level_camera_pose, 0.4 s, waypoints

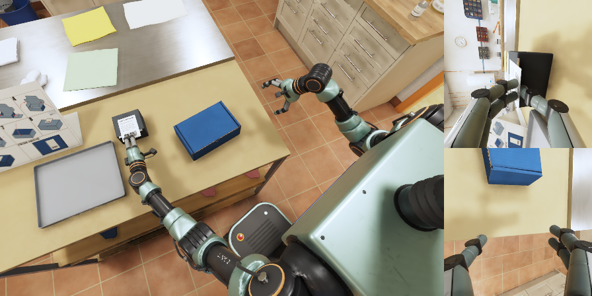R 222 741 559, -42 86 29, -40 -46 79, 103, tips 0 -61 146, 12 60 147, -12 59 147. L -367 823 412, -38 25 89, 9 97 -23, 0, tips 0 8 145, 12 -7 146, -12 -7 146. Base. Camera 1780, 2 91 41, 100 -2 0
R555685390458586529460454579103t500500500i500500500m500500500 L408706353462525589509597477000t500500500i500500500m500500500 B500500500

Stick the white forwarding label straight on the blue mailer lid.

L408699354462528588511596475000t500495498i500504498m500503499
